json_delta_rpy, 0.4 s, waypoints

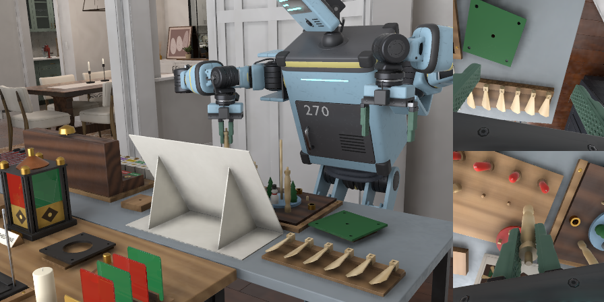R 373 -244 190, 1 -1 -100, -48 88 -1, 17. L 450 330 281, 0 0 -100, 11 99 0, 110. Base. Camera 1658 788 551, -76 -61 -24, -62 78 -4

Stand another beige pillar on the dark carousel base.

{"right": {"position": {"x": -32.2, "y": 143.5, "z": -13.5}, "rotation": {"roll": 0.2, "pitch": 0.4, "yaw": 1.1}, "grip": 0.00}, "left": {"position": {"x": 0.0, "y": 0.0, "z": 0.5}}, "base": {"forward": -0.1, "left": -0.1, "turn_left": 0.0}}
